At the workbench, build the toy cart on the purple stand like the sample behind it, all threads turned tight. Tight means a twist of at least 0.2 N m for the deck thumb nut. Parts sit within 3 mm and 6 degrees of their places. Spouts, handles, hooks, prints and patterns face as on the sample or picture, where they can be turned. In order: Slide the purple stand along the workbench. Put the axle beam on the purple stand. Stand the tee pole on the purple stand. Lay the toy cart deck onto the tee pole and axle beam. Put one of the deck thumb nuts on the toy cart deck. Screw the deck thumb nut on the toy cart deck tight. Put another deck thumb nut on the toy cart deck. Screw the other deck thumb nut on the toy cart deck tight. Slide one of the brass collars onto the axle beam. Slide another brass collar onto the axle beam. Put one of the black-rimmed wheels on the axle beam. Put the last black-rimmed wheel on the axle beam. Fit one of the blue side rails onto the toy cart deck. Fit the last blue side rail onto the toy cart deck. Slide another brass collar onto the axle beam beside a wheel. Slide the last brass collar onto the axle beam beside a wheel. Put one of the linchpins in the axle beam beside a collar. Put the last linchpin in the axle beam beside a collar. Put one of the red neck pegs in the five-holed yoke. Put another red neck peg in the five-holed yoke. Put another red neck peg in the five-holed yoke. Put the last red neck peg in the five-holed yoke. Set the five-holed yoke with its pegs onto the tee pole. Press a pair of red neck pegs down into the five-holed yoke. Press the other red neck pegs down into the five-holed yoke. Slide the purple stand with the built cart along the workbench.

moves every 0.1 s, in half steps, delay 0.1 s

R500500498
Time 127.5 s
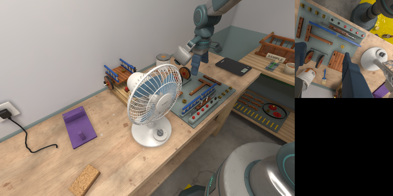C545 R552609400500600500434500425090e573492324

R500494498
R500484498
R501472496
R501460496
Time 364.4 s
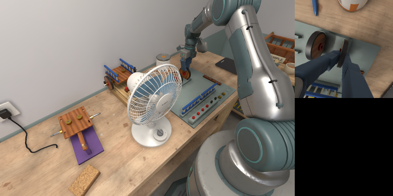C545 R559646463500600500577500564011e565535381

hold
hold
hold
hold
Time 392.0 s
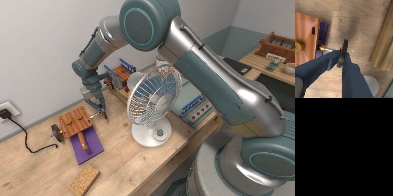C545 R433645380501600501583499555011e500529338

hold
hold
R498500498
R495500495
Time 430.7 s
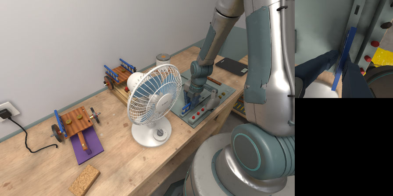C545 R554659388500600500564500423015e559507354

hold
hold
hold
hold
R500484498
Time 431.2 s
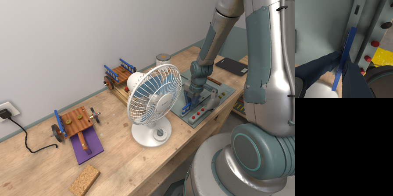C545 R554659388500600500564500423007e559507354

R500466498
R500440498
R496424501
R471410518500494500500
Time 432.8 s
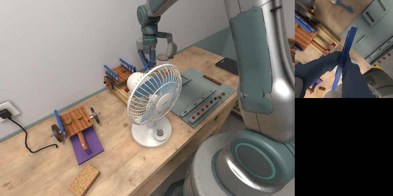C545 R495609413501600499593499464007e540503341

R374476457500466502500
R377484447500466502500
R378488439500466502500
R381494436500466502500
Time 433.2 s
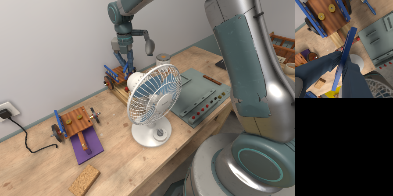C545 R472605406500600500599499484007e528506338

R382500434500464502500
R384508432500462502500
R385520429500460502500
R393536428500456502500
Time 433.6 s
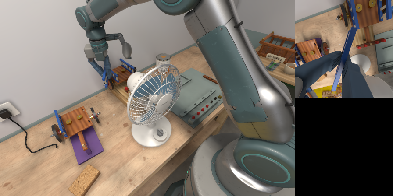C545 R445605391501600500599499514007e516511335

R400552428500454502500
R411570430500452502500
R423584433500456502500
R446590451500466502500
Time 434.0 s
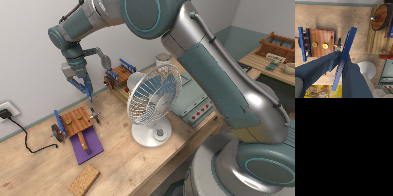C545 R425616376501600500589499545007e503519331

R466586468500478502500
R487572487
R499556496
R504540501
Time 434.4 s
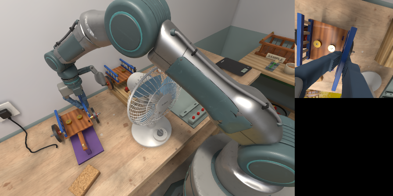C545 R418632370501600500582500557007e494528330

R504530501
R504516501
hold
R502500498
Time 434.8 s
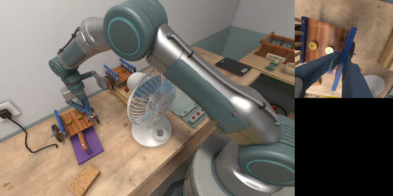C545 R418637370500600500582500557007e493531331

hold
hold
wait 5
R504500501
hold
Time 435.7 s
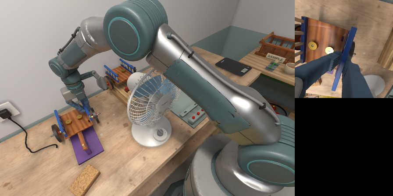C545 R418637370500600500582500557007e493530331

R504500501
hold
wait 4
R494502492
R486504489
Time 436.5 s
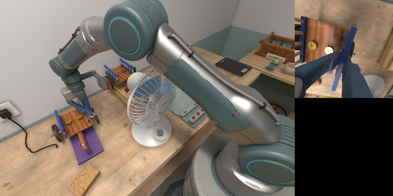C545 R418637371500600500582500557007e493530331

R485510486
R490512491
R497510495
hold
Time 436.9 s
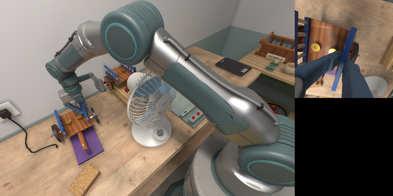C545 R415639368500600500582500557007e491533330

hold
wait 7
R502504500
R502508500
R502510500
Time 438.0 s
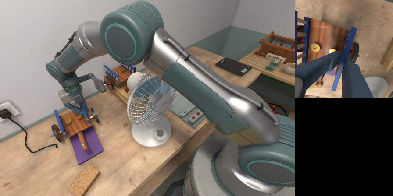C545 R415640369500600500582500557007e491533330

R502512498
R502514498
R502516498
R502520498
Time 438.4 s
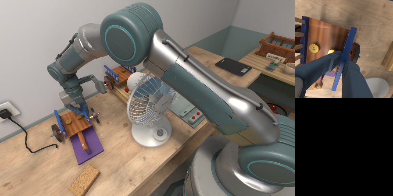C545 R415641369500600500582500557007e490534331

R502522498
hold
hold
R502508498
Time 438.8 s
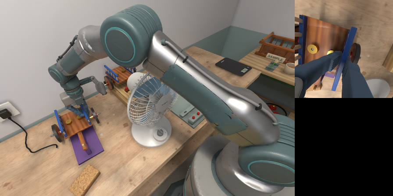C545 R415643368500600500582500557007e490534331

R502504498
R502502498
hold
hold
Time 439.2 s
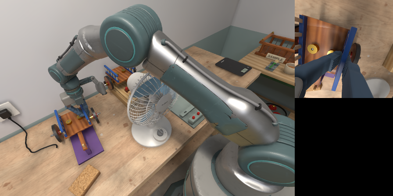C545 R415643368500600500582500557007e490534331

hold
hold
hold
hold
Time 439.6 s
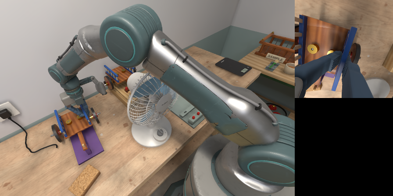C545 R415643368500600500582500557007e490534331

hold
hold
hold
hold
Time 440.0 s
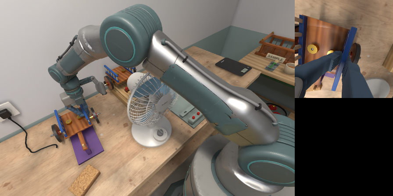C545 R415643368500600500582500557007e490534331

hold
hold
hold
hold
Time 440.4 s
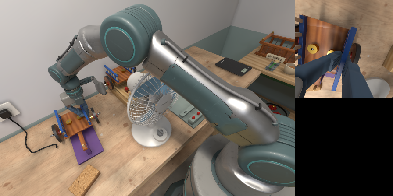C545 R415643368500600500582500557007e490534331

hold
hold
hold
hold
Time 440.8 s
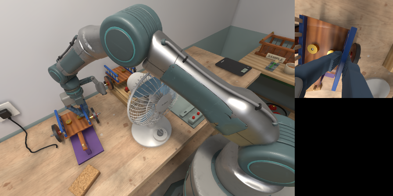C545 R415643368500600500582500557007e490534331

hold
hold
hold
hold
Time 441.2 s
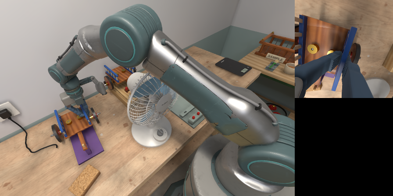C545 R415643368500600500582500557007e490534331

hold
hold
hold
hold
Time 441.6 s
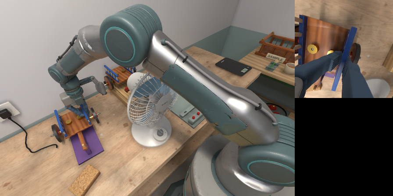C545 R415643368500600500582500557007e490534331

hold
hold
hold
hold
